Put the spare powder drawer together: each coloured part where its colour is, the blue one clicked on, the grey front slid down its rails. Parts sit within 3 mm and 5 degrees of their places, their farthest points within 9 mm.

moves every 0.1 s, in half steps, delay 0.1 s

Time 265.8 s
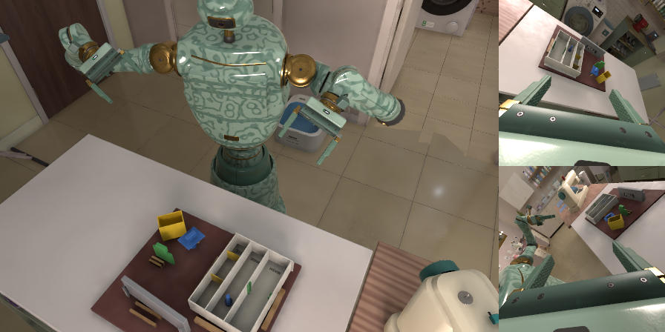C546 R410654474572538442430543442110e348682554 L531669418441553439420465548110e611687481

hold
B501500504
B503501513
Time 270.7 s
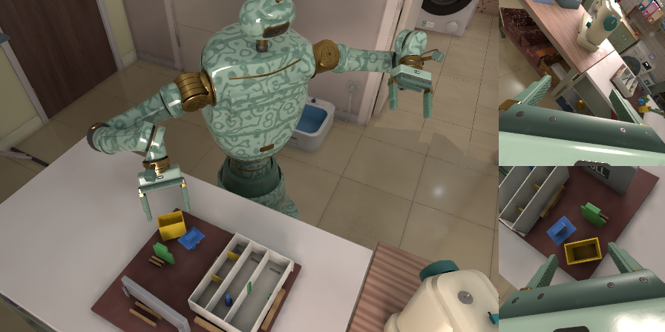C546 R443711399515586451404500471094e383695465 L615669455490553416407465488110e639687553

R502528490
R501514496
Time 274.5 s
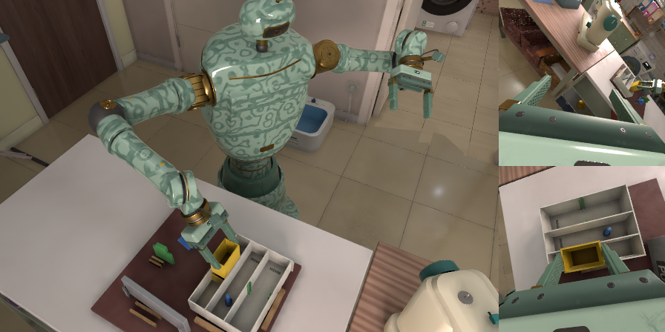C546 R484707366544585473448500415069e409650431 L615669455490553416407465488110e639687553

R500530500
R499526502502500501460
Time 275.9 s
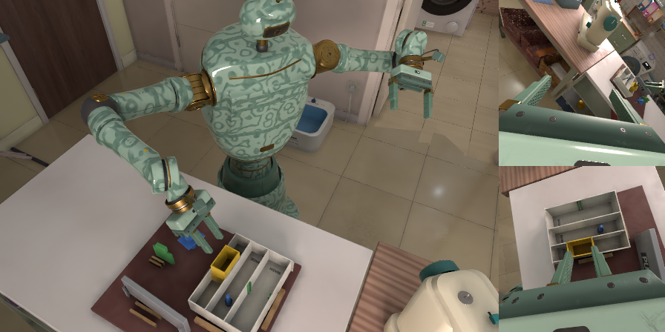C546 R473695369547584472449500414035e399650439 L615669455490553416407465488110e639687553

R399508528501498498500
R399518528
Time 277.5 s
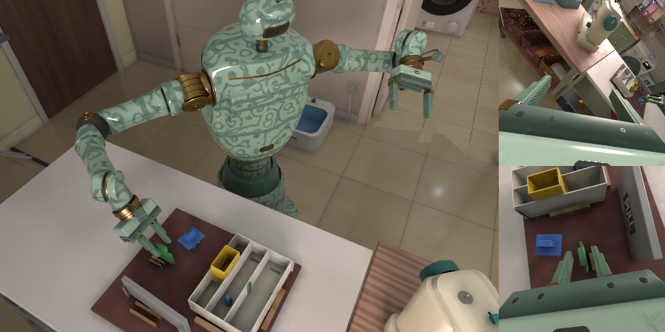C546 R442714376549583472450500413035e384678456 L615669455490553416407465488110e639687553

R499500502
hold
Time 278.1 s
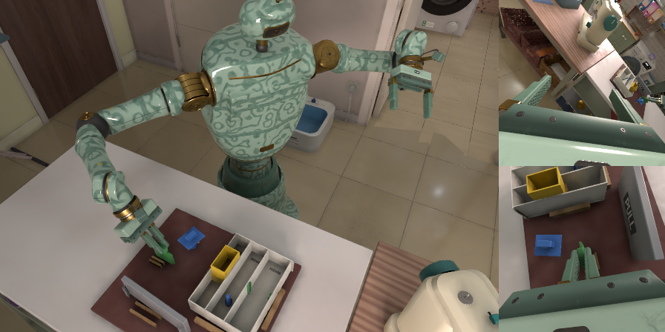C546 R442715376549583472450500413011e384678456 L615669455490553416407465488110e639687553

R500494500
R500470500
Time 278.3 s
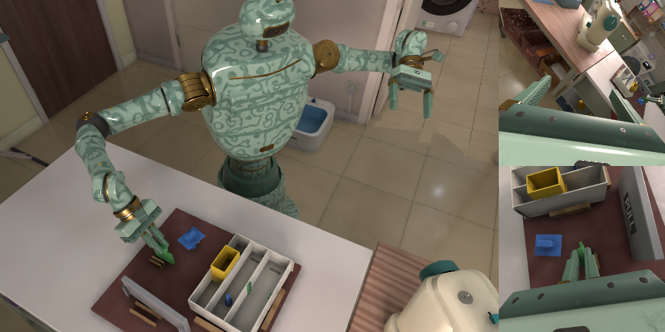C546 R442714376549583472450500413011e384678456 L615669455490553416407465488110e639687553

R503442499
R515420495
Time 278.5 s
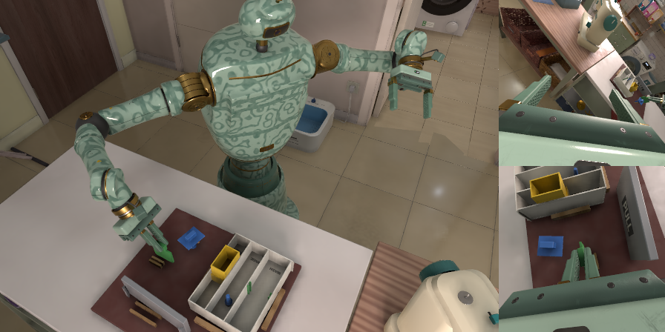C546 R442710375549583472450500413011e384677455 L615669455490553416407465488110e639687553

R528412487
R551424479
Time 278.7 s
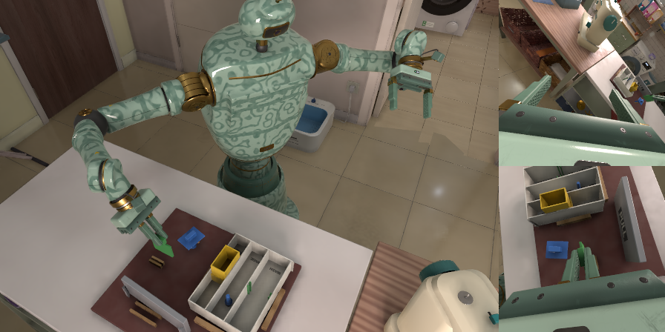C546 R444701375549583472450500413011e385673454 L615669455490553416407465488110e639687553

R571440471500502500500
R583460463
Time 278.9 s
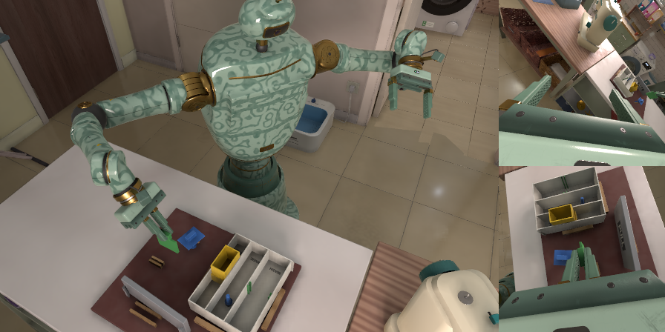C546 R450693372548583472450500413011e387665450 L615669455490553416407465488110e639687553

R588476461
R592488460e562452449
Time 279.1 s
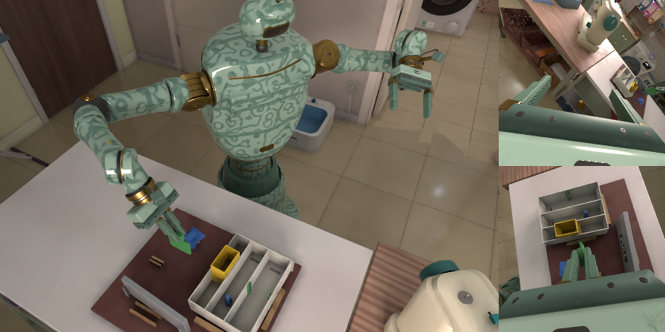C546 R460690368548583472450500414011e393655445 L615669455490553416407465488110e639687553

R593496458
R593502458
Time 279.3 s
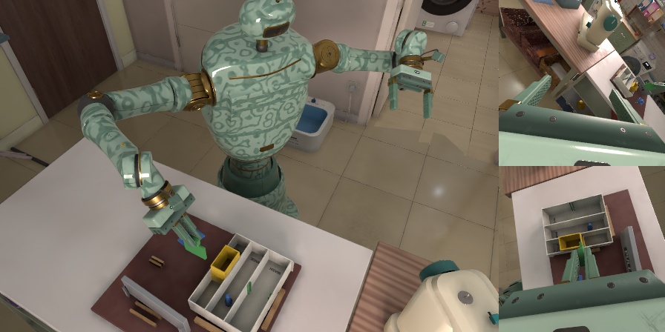C546 R472689362548583473450501414011e404647436 L615669455490553416407465488110e639686553

R593506458498502499500
R592510460
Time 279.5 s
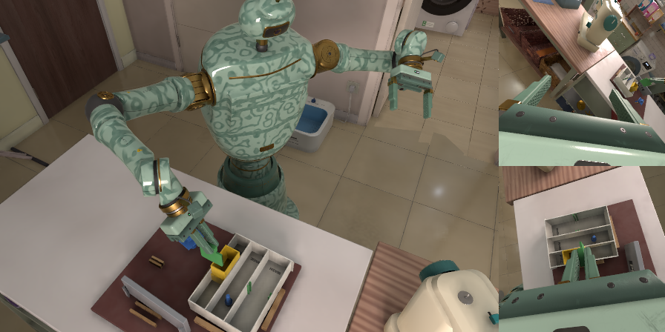C546 R480689359548583473450501414011e408645433 L615670455490553416407465488110e639686553

R590512459
R588522461499502497500
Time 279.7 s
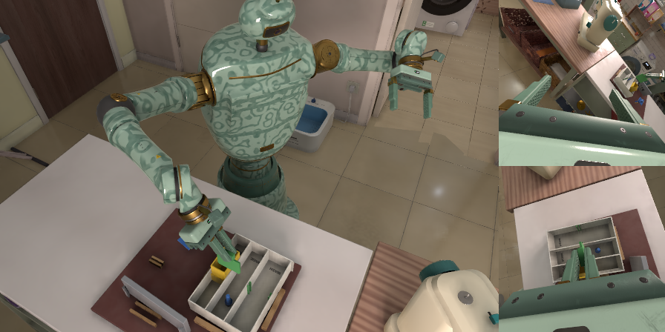C546 R493691353548583472449501414011e422643426 L615669455490553416407465488110e639686553

R580534464
R554542476
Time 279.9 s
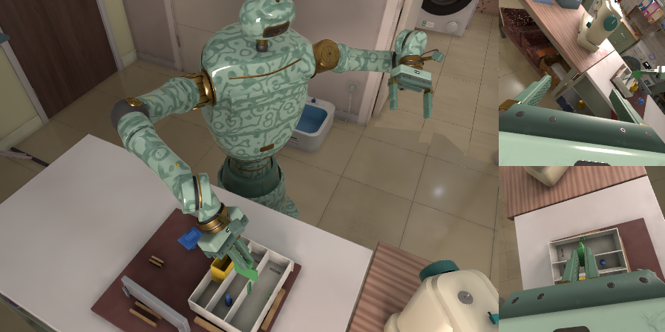C546 R500693350548583472449501414011e427643424 L615670455490553416407465488110e639686553

R527542487
R507526494
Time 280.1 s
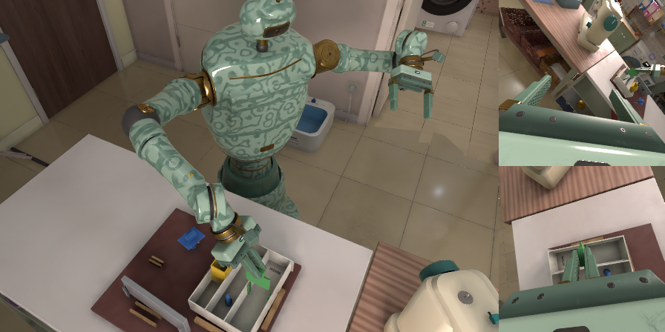C546 R506699348548583472449501414011e434646420 L615670455490553416407465488110e639686553

hold
R499500502
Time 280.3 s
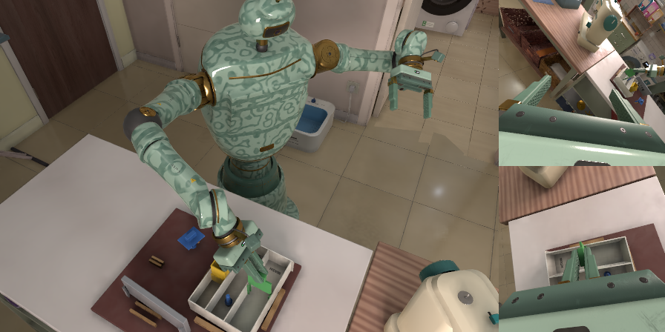C546 R506700347549583472448501414011e434647420 L615669455490553416407465488110e639686553

hold
hold
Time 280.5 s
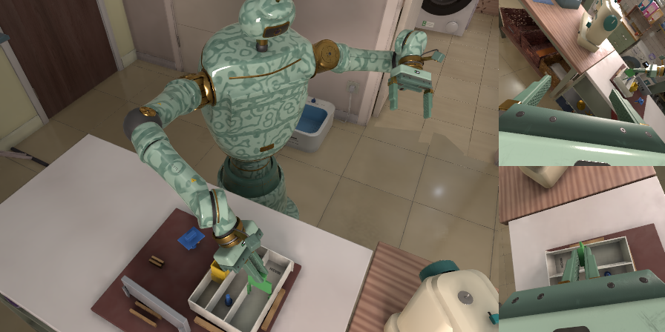C546 R506700348549583472448501414011e434647420 L615669455490553416407465488110e639686553

R497504501
R499508502497502501500
R500512500
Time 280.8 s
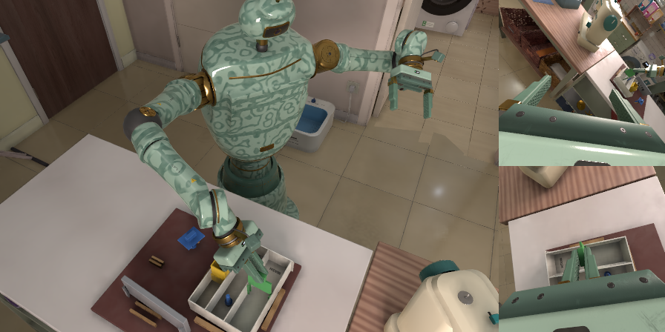C546 R506700348549583472448501414011e434647420 L615669455490553416407465488110e639687553

R500514500500500500500
R499520502e496518494
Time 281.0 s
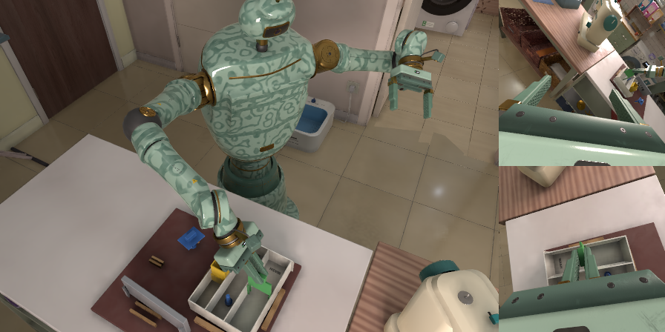C546 R506702347548583470448500415011e434647420 L615669455490553416407465488110e639687553

R497522501
R497528501
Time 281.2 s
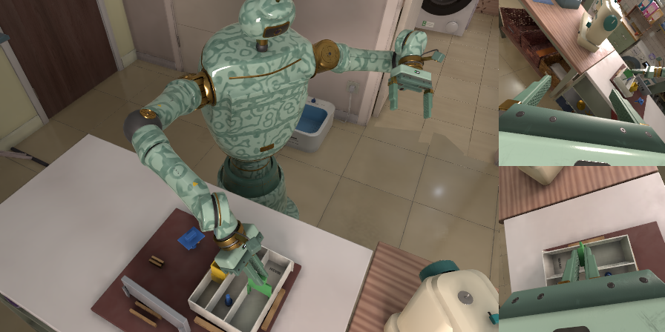C546 R506705348548583471448500415011e434650419 L615670455490553416407465488110e639686553

R500534500
R500534500
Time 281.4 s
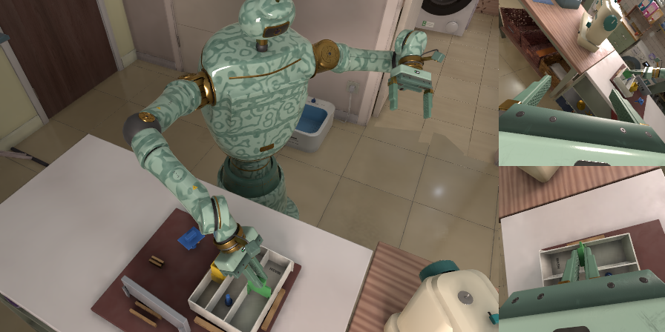C546 R506707347548583471448500415011e434650419 L615669455490553416407465488110e639686553

R499526502
R499518502
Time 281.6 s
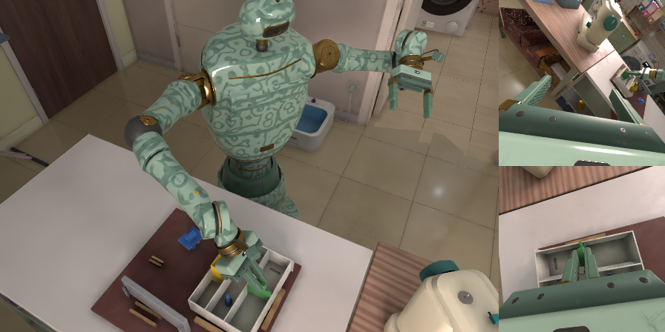C546 R506711347548583471448500415011e434652418 L615670455490553416407465488110e639687553

R499512502
R500506500
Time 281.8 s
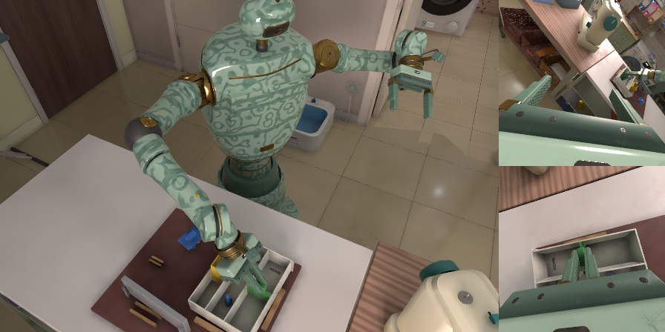C546 R506713347548583471448500415011e434653418 L615669455490553416407465488110e639686553

hold
hold
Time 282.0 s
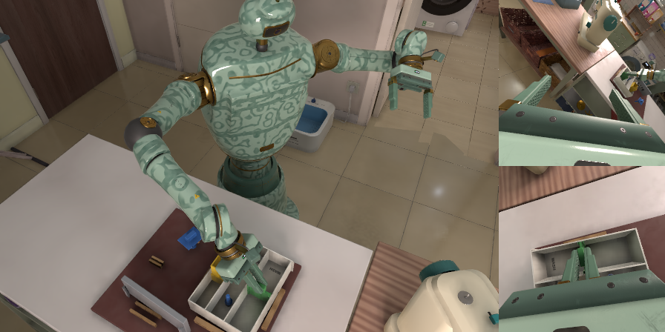C546 R506714347548583471448500415011e434653418 L615669455490553416407465488110e639686553

R500504500500500500540
R499504502500500500540
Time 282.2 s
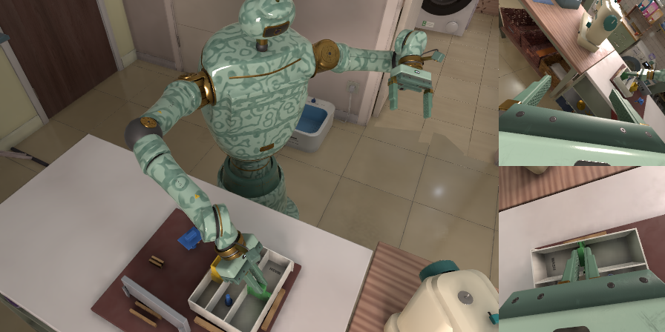C546 R506714347548583471448500415016e434653418 L615669455490553416407465488110e639687553

R500500500500500500524
hold
